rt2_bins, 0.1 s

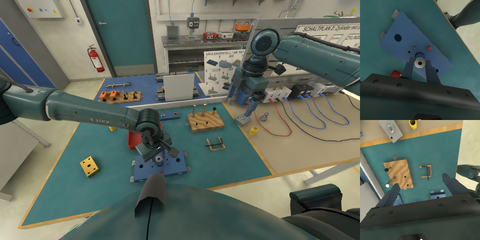R 443 -304 233, 1 1 -100, -100 -8 -1, 110. L 352 30 72, 0 -1 -100, -51 86 -1, 29. Base. Head -10 45. Camera 109 -14 519, 70 -12 -71, -17 -99 0

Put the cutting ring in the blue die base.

0 128 128 128 128 128 128 0 128 128 126 128 128 128 255 128 128 128 128 128
